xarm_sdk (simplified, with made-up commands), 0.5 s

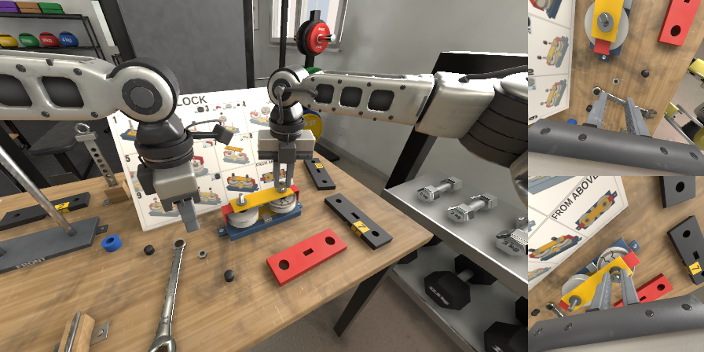R 490 -46 102, 0 0 -100, 1 -100 0, 16. L 363 129 122, 0 0 -100, -91 -42 0, 30. Base. Head 0 36. Camera 128 0 379, 81 0 -58, -1 -100 0
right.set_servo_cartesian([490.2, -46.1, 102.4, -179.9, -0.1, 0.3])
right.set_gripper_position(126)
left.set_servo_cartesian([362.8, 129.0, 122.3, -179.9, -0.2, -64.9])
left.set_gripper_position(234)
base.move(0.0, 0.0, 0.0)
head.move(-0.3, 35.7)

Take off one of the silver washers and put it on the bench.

right.set_servo_cartesian([496.2, -50.1, 137.7, -180.0, -0.1, -5.2])
right.set_gripper_position(2)
left.set_servo_cartesian([385.2, 107.5, 130.9, -179.9, -0.2, -65.4])
left.set_gripper_position(296)
base.move(-0.2, 0.0, 0.0)
head.move(-0.2, 35.6)
